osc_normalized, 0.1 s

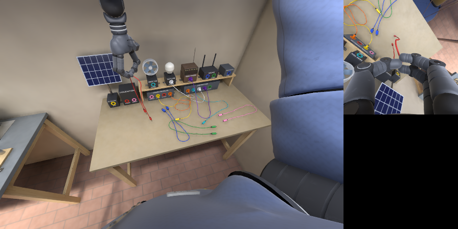R 701 44 1250, -4 4 -100, -68 73 5, 0, tips 0 -9 158, 15 5 160, -15 5 160. Base. Head -15 49. Camera 132 -22 1561, 63 -17 -76, -26 -97 0

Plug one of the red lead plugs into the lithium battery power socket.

[-0.058, 0.063, -0.106, 0.000, 0.000, 0.000, 1.00, 0.000, 0.000, 0.000, 0.000, 0.000, 0.000, 0.000, 0.000, 0.000, 0.000, 0.000, 0.000, 0.000, 0.000]
